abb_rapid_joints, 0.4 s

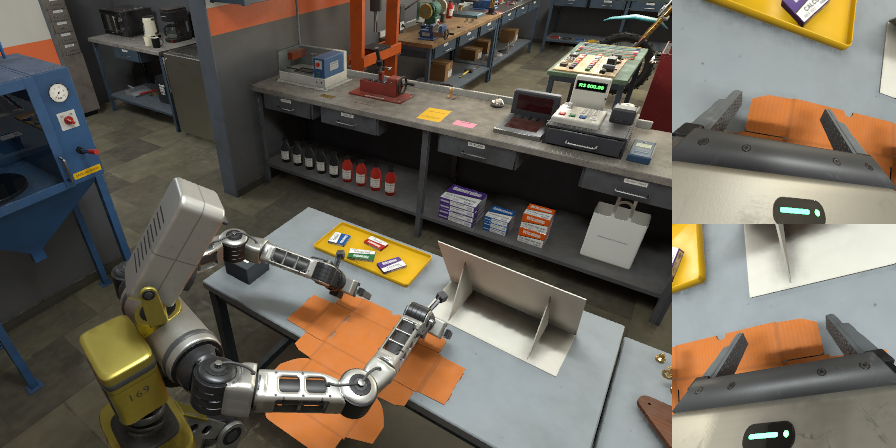R joints 71 38 -68 57 74 -50 4, 693 -290 858, 61 20 -77, 22 -97 -7, 110. L joints 85 1 -99 62 50 -69 88, 631 -14 857, 63 9 -77, 23 -97 7, 110. Torso joints 343. Base. Camera -136 -839 1883, 54 63 -56, 75 -66 -3
T_ROB_R: MoveAbsJ [71.0,38.4,-68.1,57.3,74.0,-50.0,4.1], vmax, fine, tool0;
T_ROB_R: g_MoveTo 110.0;
T_ROB_L: MoveAbsJ [85.3,0.7,-99.3,61.9,50.2,-69.1,87.6], vmax, fine, tool0;
T_ROB_L: g_MoveTo 110.0;
Set_torso [342.9];
Set_base [0.0,0.0,0.0];

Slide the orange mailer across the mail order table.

T_ROB_R: MoveAbsJ [67.0,37.3,-67.9,55.4,73.3,-45.9,2.9], vmax, fine, tool0;
T_ROB_L: MoveAbsJ [81.0,-2.0,-100.5,57.3,47.0,-66.1,88.7], vmax, fine, tool0;
